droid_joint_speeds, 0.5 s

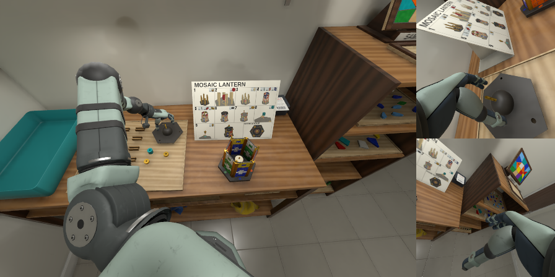R joints 169 53 58 123 79 -21 -25, 404 -251 422, 1 0 -100, 100 0 1, 81, tips 13 -10 103, 18 89 104, 3 90 105, -11 90 102. L joints 121 45 -36 77 -49 -14 -52, 449 527 79, 0 0 -100, -94 35 0, 74, tips 12 4 105, 20 -83 106, 5 -83 105, -8 -34 55. Torso joints 738. Base. Head 33 53. Camera 116 42 683, 51 33 -80, 55 -84 0

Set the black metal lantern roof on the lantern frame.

[0.00, 0.00, 0.00, 0.00, 0.00, 0.00, 0.00, 0.00, 0.000, 0.000, 0.000, 0.000, 0.000, 0.000, 0.000, 0.000, 0.000, 0.000, 0.000, 0.000, -0.25, 0.07, 0.19, -0.13, 0.03, 0.06, -0.02, 0.09, 0.000, 0.000, 0.000, 0.000, 0.000, 0.000, 0.000, 0.000, 0.000, 0.000, 0.000, 0.000, 0.000, 0.000, 0.000, 0.000, 0.00, 0.00]
